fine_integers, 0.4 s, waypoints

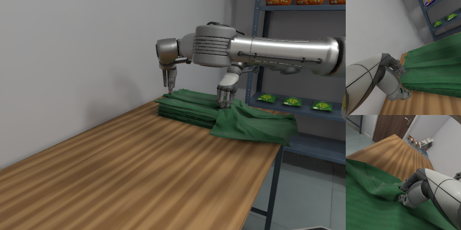R 556 6 88, 0 4 -100, 8 100 4, 0, tips 18 45 132, 25 61 135, 6 61 135, -11 56 132. L 781 115 164, 9 -13 -99, -56 81 -16, 50, tips 13 -18 134, 25 -84 135, 6 -84 135, -11 -85 131. Base. Camera 119 1051 475, 53 -76 -36, -82 -57 0
55565,595,8761,1225,31359,594,0,1787,4549,13238,2476,6083,13492,602,6104,13473,-1112,5635,13174,78126,11493,16360,-9194,29408,-2288,5029,1314,-1762,13438,2476,-8409,13544,629,-8413,13537,-1140,-8468,13149,0,0,0

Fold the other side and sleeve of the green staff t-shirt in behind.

55568,608,8747,1227,31355,595,0,1886,5732,12718,2317,5125,13118,589,5660,13277,-1114,5672,13174,72917,14482,16291,-7886,30075,-1813,5254,1310,-1640,13437,2474,-8470,13546,628,-8481,13536,-1137,-8529,13151,25,-1,0
